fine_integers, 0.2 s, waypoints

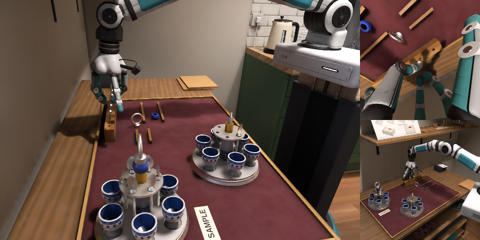R 798 -164 123, 10 -2 -99, 96 -25 10, 15, tips 0 -16 146, 112 -37 129, 9 13 146, -9 13 147, -113 -36 129. Base. Camera 937 601 431, -42 -79 -45, -89 45 4
79774,-16371,12295,24226,18703,978,1539,0,-1557,14623,11233,-3687,12927,890,1294,14634,-929,1280,14677,-11300,-3637,12913,0,0,0

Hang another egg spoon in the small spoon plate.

79831,-16318,11404,24219,18679,996,1537,0,-1566,14624,11244,-3698,12914,876,1289,14635,-991,1248,14687,-11261,-3638,12989,-2,7,1
